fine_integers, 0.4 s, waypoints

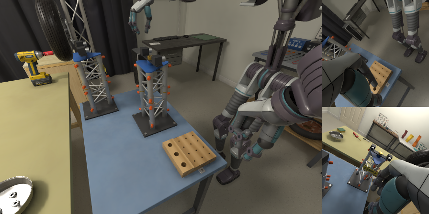R 561 -380 1134, 0 0 -100, 100 0 0, 28, tips 21 34 153, 34 83 154, 9 82 155. L 504 373 959, 18 11 -98, 28 95 16, 9, tips 21 -37 153, 23 -80 155, 8 -55 93. Base. Camera 797 528 1283, -29 -75 -60, -93 36 -1
56091,-38017,113377,-22169,-22230,1,2804,2122,3413,15322,3373,8268,15405,888,8247,15459,50401,37274,95892,4430,29354,2026,938,2118,-3742,15331,2312,-7982,15489,846,-5457,9287,0,0,0

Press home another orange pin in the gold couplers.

56063,-38012,113410,-22175,-22232,20,2767,2139,3449,15366,3378,8273,15406,888,8277,15453,48953,41776,96305,1200,30995,562,970,2110,-3753,15330,2341,-8044,15494,843,-5456,9295,-3,-1,0
